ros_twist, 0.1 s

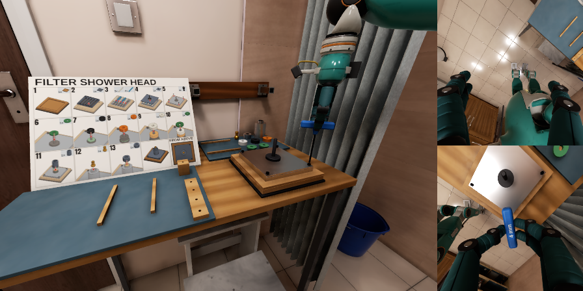R 207 -521 158, 1 2 -100, 13 -99 -2, 10, tips 0 -13 145, 12 13 146, -12 15 146. L 342 184 389, 0 0 -100, 0 -100 0, 126, tips 0 75 145, 12 -74 147, -12 -74 147. Base. Head -52 22. Camera 165 -73 250, 58 -73 -37, -78 -62 0

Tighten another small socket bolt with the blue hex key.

right_twist: {linear: {x: 0.000, y: 0.007, z: -0.008}, angular: {x: -0.03, y: -0.03, z: 2.15}}
right_gripper: {position: 0.000}
right_thumb: {thumb_x: 0.000, thumb_y: 0.000, thumb_z: 0.000}
right_index: {index_x: 0.000, index_y: 0.000, index_z: 0.000}
right_middle: {middle_x: 0.000, middle_y: 0.000, middle_z: 0.000}
left_twist: {linear: {x: 0.000, y: 0.000, z: 0.000}, angular: {x: 0.00, y: 0.00, z: 0.00}}
left_gripper: {position: 0.126}
left_thumb: {thumb_x: 0.000, thumb_y: 0.000, thumb_z: 0.000}
left_index: {index_x: 0.000, index_y: 0.000, index_z: 0.000}
left_middle: {middle_x: 0.000, middle_y: 0.000, middle_z: 0.000}
cmd_vel: {linear: {x: 0.000, y: 0.000}, angular: {z: 0.00}}
head: {pan: 0.00, tilt: 0.00}
